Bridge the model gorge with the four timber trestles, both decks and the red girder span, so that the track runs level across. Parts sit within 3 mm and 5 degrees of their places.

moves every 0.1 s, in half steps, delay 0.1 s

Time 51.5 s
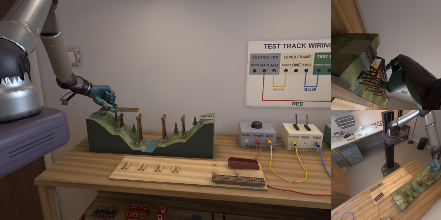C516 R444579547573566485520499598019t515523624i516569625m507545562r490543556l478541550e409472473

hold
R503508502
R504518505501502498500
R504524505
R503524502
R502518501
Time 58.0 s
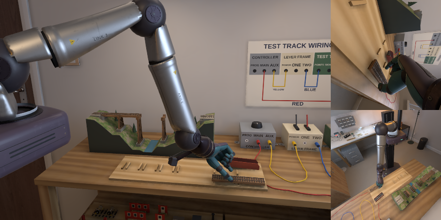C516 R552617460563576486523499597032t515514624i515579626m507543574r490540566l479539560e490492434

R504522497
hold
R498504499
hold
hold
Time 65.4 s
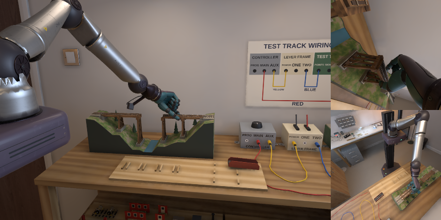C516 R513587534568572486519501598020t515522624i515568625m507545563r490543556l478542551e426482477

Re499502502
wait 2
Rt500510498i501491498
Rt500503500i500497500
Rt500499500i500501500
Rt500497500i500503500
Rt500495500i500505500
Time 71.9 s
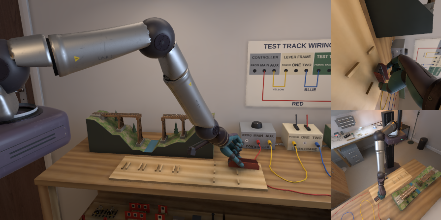C516 R567617485565576491514500599026t515518625i515575626m506543574r490540566l479539560e495503429

Rt500504500i500493500
Rt500504500i500493500
Rt500505500i500493500
Rt500502499i500496499
Rt501506499i501493498m500500499r500500499l500500499
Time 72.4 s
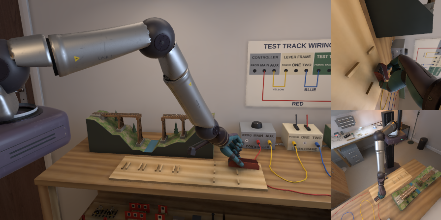C516 R567617485565576491514500599019t515522625i515568626m506543574r490540566l479539560e495503429

Rt501511498i502489497m501500497r500500497l500500497
R498496499t501513497i502488497l501500497
R498486499m500500497r500500497
R498472499t501513497i501488497m500500497r500500497l501501497
R498452499m500500497
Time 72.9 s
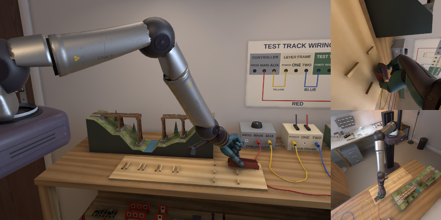C516 R567615485565576491514500599018t515523624i516567626m506543569r490540562l479539555e494502429

R497434498501500498500m500500497r500500497l500500498
R498406499501502498500m500500497r500500497l500500498
R496384500499502497500
R494364503499502497500m500500497r500501497l500501498
R485358506499502497500
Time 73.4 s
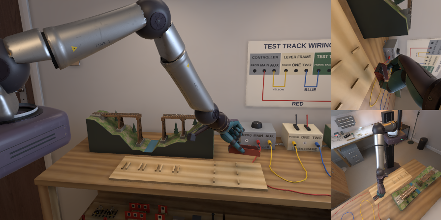C516 R567595486566575491514500599018t515523624i515567626m507543565r490541558l479540552e491487428

R467362518499502497500
R442376534500502496500m500501499r499501499l500501499e425394536
R414406553e410412567
R392438566500504496500e398432590
R381464574497504496500m500501499r500502499l500501500
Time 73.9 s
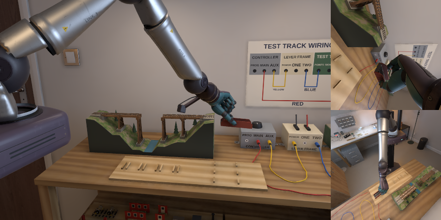C516 R556577492567574490515499599018t515523624i515567626m507544563r490542556l478541551e477467435

R375480577497504496500
R374488579
R371490580500502496500
R371492580500502496500
R371492580498504495500
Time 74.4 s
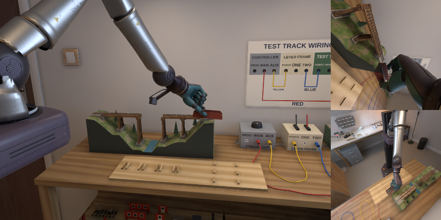C516 R532574508569572489517499599019t515523624i515567626m507545563r490543556l478542551e454463455

R371492580e358508579
R371492580498504495500
R371492580
R372494578500502496500
R374494579500502496500
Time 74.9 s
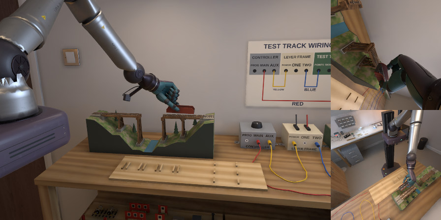C516 R505573525570570487519500598019t515523624i515567626m507545563r490543556l478542551e425465468

R377496578
R388500570499502497500
R402506562499502497500
R416512552
R433520543502500497500
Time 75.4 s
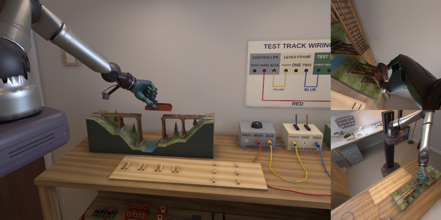C516 R487574536571569484521501598019t515523624i515567626m507545563r490543556l478542551e387486475

R453522531
R475520516
hold
hold
hold
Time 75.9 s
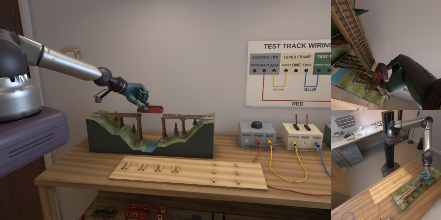C516 R481578540572568485521500598019t515523624i515567626m507545563r490543556l478542551e375504474

hold
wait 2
R503498495
R506498494
hold
R506500494
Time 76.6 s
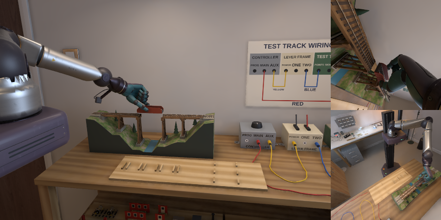C516 R481578540572568485521500598019t515523624i515567626m507545563r490543556l478542551e375503474

hold
hold
hold
R506508494501498507500
R505508496501496514500
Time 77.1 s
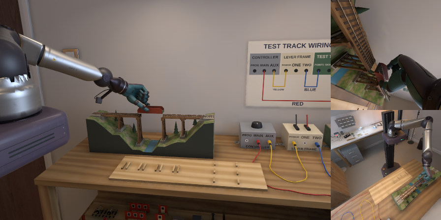C516 R481578540572568485520500598019t515523624i515567626m507545563r490543556l478542551e376501475

R504508497503496515500
R500506500e573420504
R498506499e540464502
R499508497
R502512497499500497500
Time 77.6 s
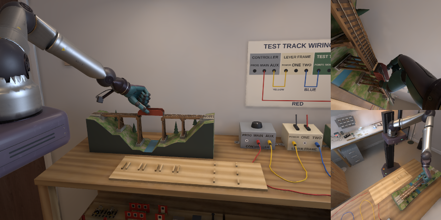C516 R481581540567573487519500598019t515523624i515567626m507545563r490543556l478542551e390486476

R502514497498500492500
R499516497497500489500t500512498i502487497
R496512500498500487500
R496508500
hold
